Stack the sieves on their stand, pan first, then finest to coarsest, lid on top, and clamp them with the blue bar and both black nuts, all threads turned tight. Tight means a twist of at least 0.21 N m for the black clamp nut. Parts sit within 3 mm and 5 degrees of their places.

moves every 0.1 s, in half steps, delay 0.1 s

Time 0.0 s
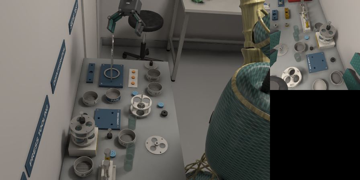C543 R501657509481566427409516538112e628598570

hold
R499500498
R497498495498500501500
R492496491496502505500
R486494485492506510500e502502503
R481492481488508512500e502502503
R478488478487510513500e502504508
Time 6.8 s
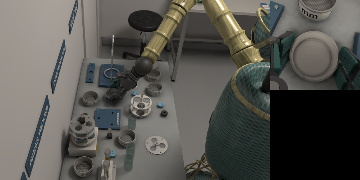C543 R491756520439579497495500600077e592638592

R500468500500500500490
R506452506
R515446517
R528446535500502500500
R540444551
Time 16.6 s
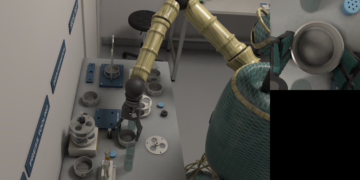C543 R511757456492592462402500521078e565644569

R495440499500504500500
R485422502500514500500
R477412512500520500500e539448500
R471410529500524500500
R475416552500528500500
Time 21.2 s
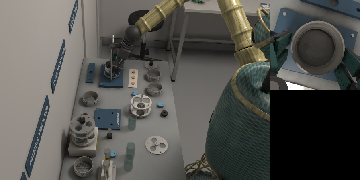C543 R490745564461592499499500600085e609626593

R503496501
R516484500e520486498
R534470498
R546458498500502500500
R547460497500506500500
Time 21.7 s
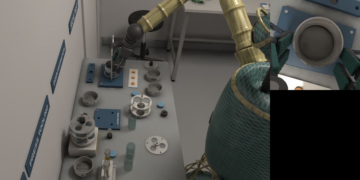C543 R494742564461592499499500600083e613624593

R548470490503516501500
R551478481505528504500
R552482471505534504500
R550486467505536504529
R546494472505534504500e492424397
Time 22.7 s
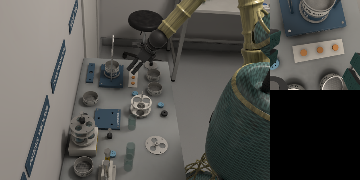C543 R520733552461588527550496586112e619590551

R541502471503536505500e485474425
R541502471505536504500e486480429
R541502471505536504500e485484432
R542502468505534504500
R543502470505534504500
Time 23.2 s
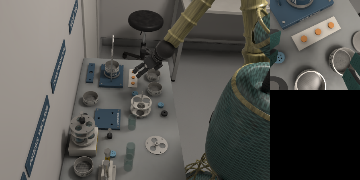C543 R532733543467585542576497564112e616584531

R546506468505536504500
R545508466503536505500
R548510467502534503500
R544516472504528502500
R533522478504524502500
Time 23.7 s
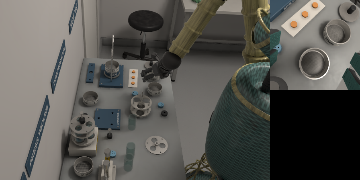C543 R544735535479582554593500537112e611582514

R519528489501514502500
R504528500500506500500
R500518504
hold
hold
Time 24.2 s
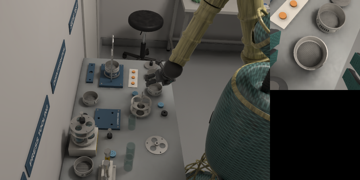C543 R547741533484581557596500528112e605585510

hold
R497522507
R493542511
R492552510
R495552508
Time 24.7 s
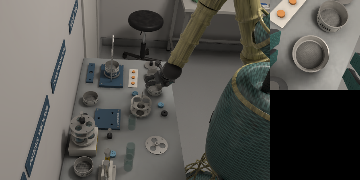C543 R547746534484581556596500528112e600587509

R500548504e446532518
R498538501e458530546
R498522501e477518539
hold
hold
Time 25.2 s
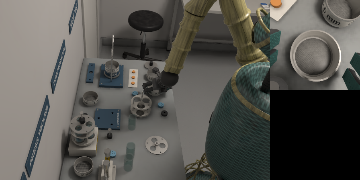C543 R546757536484581556596500528112e587595515

hold
R500500500500500500460
R500500500500500500460
R502500499500500500460
R502500499500500500460
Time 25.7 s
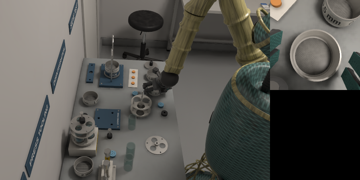C543 R546757535483581557596500528089e587595515

R500500500500500500460
R500500500500500500490
R500496500500500500490
R500478500500500500490
R498458501500498500500
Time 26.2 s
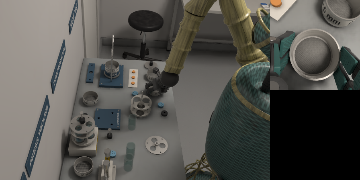C543 R546756535484581556596500528077e589594515

R488450507500488500500
R477454516500478500500
R466460525500470500500
R461464528500466500500
R459466529500464500500
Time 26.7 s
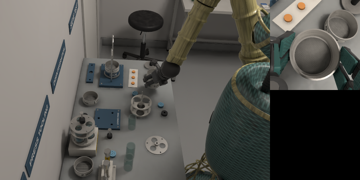C543 R540744539474581552589500545077e604587523

R457470530500464500500
R458474527501464502500e537494543
R460476526499464503500e535498542
R460476526498464501500e535500547
R460478526500464500500e532504549
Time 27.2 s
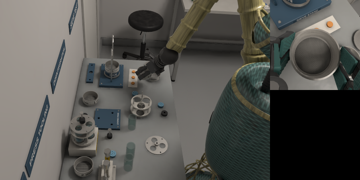C543 R530737547459581542571500570077e612586532

R458480527500464500500e526506547
R457482526500464500500e521508543
R457482526499464503500e516508539
R457486526499464503500e511508533
R455484527500464500500e505510527
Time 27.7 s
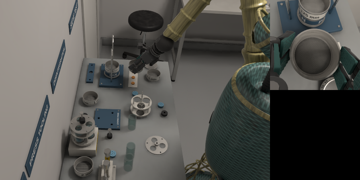C543 R519732554447581526544500590077e618587543

R454484528500464500500e497510518
R449484528500464500500
R445486526500466500500
R442492521501470502500
R444498515499474503500
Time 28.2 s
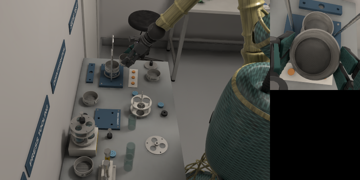C543 R504728562442581505508500600077e613590546

R445504510
R445508502500496500500
R450508495
R457508495
R477504500
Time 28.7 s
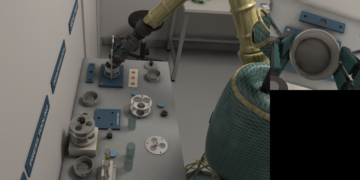C543 R490730563442581499499500600077e601595544

hold
hold
hold
R500510500
R500520500
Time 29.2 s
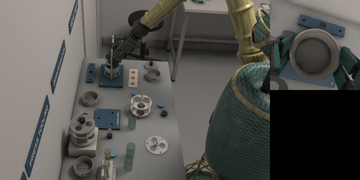C543 R488731564441581499499500600077e600595546

R502520499501500502500
R502516499
R502514499
R499514498
hold
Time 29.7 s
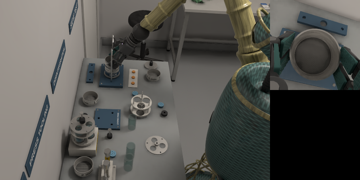C543 R488736564441581500499500600077e600599553

hold
hold
R500502500499500498510
R500502500499500498506
hold
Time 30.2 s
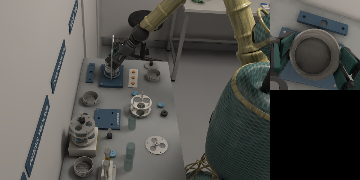C543 R488736564441581500499500600079e600599552

hold
R503496501
R516484500
R534470498
R547460500
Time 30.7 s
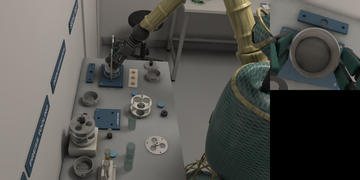C543 R490734564441581500499500600083e603596551

R552460501
R566474500500500500500
R582486500
R595498503500502500500
R603508504500504500529
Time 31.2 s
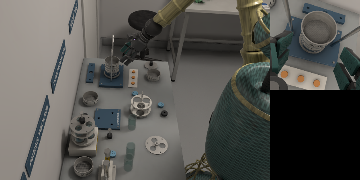C543 R506727564441581500499500600083e618590551

R604516503
R607522503499502498500
R603526504499502498500
R597530502
R578534502499502498500e563524544
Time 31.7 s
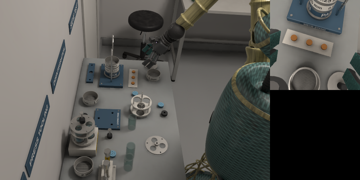C543 R537732565440580501502500600112e650594571

R557534501e541526541
R528534500501502497500
R507532500
R497522502
hold
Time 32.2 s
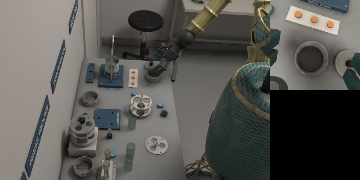C543 R547741565441581502503500600112e654602581

hold
hold
R500520500
R501540502
R501552502
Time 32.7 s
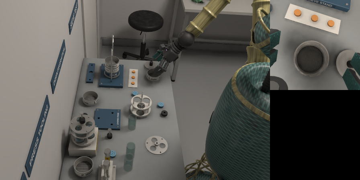C543 R547745565441581502503500600112e653606587

R501550502
R500542500
R500534500
R499520498
R501506497
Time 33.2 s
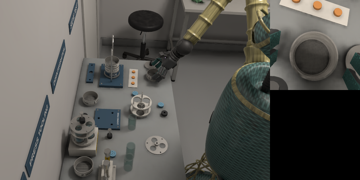C543 R547756566441581502503500600112e651617598

hold
hold
R500500500500500500460
R500500500500500500460
R499500498500500500460
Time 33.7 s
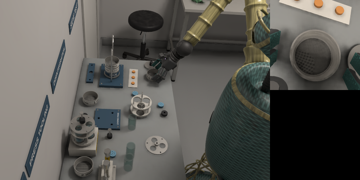C543 R547757566441581502503500600110e651619599

R499498498500500500460
R500500500500500500460
R500500500500500500490
R500496500500500500490
R500478500500500500490
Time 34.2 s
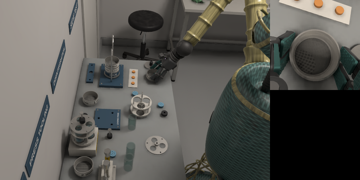C543 R547757566441581502503500600077e651618599

R497456499
R484444496
R467440496
R445438498500498500500
R430436496500496500500
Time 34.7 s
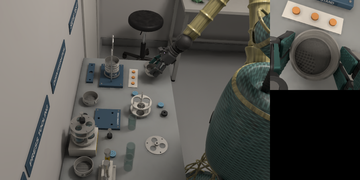C543 R543745566441581502503500600077e651606586

R420434494
R417436494501498502500
R418440496501498502500
R415444498500498500500
R409454496500498500500
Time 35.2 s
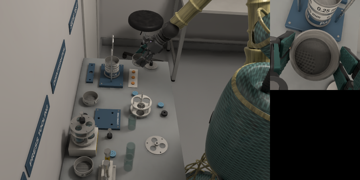C543 R520727565441581500500500600077e628587551

R405464494
R415478498501498502500e434506456
R426492498
R436502499
R446508500
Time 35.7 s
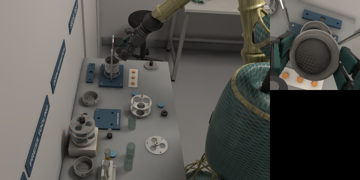C543 R499720564442581499499500600077e612587537

R453510500
R462508499
R478504499
R493500500
hold
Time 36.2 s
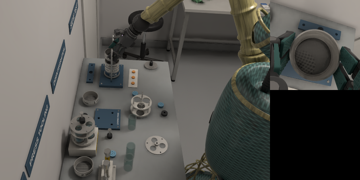C543 R487722564441581499499500600077e602591535

hold
R502510499
R502520499499500498500
R502522499
R500518500
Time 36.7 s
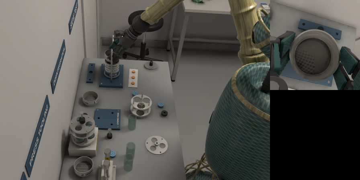C543 R488725563441581499499500600077e601592538

R502514499
R502512499
hold
R500502500
hold
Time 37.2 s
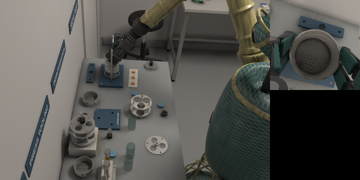C543 R488728564441581499499500600077e601594542

hold
R500502500500498500510
R500502500500498500506
hold
hold
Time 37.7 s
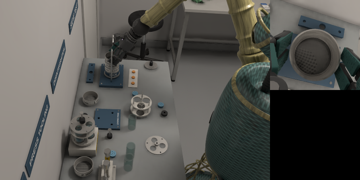C543 R488729564441581499498500600087e601594543

R509490499
R526476501
R539464500
R546460498500502500500
R537466485
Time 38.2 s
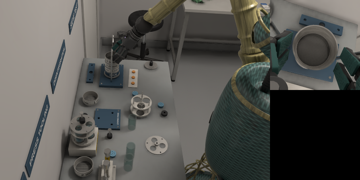C543 R494723564441581499498500600083e609589539

R531476463500504500500
R522484436500508500500
R514492410500510500500
R507498421500508500500
R504500460500504500500e499494468
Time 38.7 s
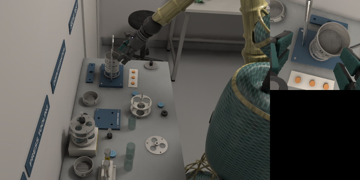C543 R500718548441581503505500600083e614583527

R501500495e495498475
Re491498477
Re488498472
R496500477500502500529
R491504438501508502500
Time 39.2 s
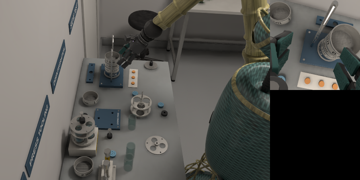C543 R501718546441580503506500600083e613583521

R480510409501514502500
R464514405501516502500
R442522416501514502500
R421528435501512502500e427528448
R413534452499512503500e415538432
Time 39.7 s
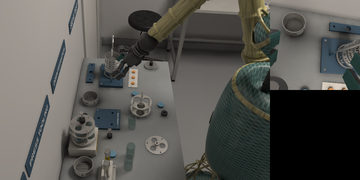C543 R493721525440580511517500598112e605585514

R410538456499512503500e415544471
R415546460501512502500e418550547
R428556469499512503500e421560594
R445556479499508503500e433556571
R467548487499504503500
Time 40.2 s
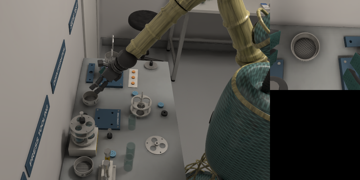C543 R471734513441579518529500596112e583598513

R487532494
R497516502
hold
hold
hold
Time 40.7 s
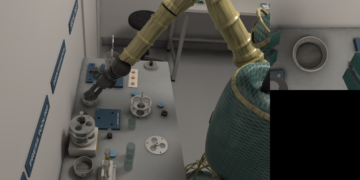C543 R466742512441578519531500595112e575604518

hold
R494518501
R487538501
R484550500
R488550500
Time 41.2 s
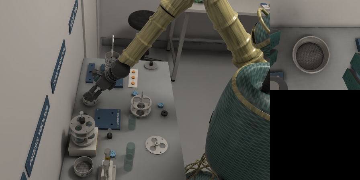C543 R464747512441579519531500595112e570609521

R495544499e471532517
R497536499
R500520500
hold
R500498500
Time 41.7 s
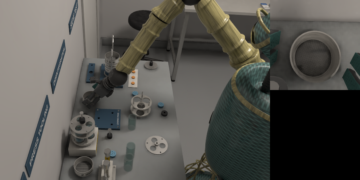C543 R463756512441578519531500595112e565615524

hold
hold
hold
R502500499500500500460
R500500500500500500460
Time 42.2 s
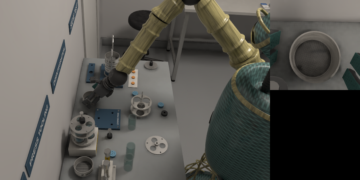C543 R463756512441578519531500595112e565615524

R500500500500500500460
R500500500500500500460
R502500499500500500460
R500500500500500500490
R500486500500500500490
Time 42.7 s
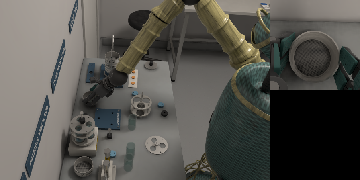C543 R463756512441578519531500595077e565615524

R500464500500500500490
R510442508500498500500
R525426522500494500500e558444484
R546424533500492500500e573438501
R567428537500490500500
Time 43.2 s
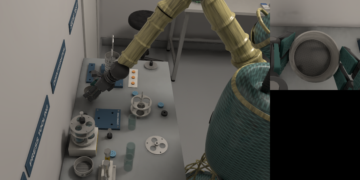C543 R465745514440578518529500596077e573606521

R580438536500488500500
R586444535499488498500
R591446534499488498500
R589450540501488497500
R583452553502486499500
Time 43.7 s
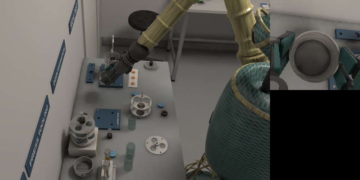C543 R489727525438578510517501599077e604589533

R572454566500488500500
R556460581499488498500
R537464592499488498500
R515468598502488499500e518484464
R497474604502490499500e494496483
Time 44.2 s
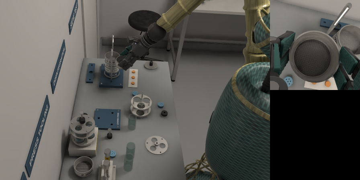C543 R503716543438578503506501600077e620583532

R481484593502492499500e476506496
R466494564502494499500e464514503
R455502534e456518505
R447508513e452518501
R448512503e453518500
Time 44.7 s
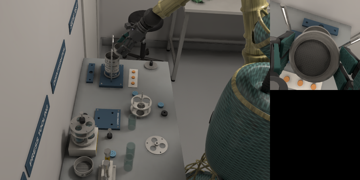C543 R496713564439579499499500600077e611585530

R452510498e458518500
R466506497e471512501
R485502498e488506503
Re500502504
hold
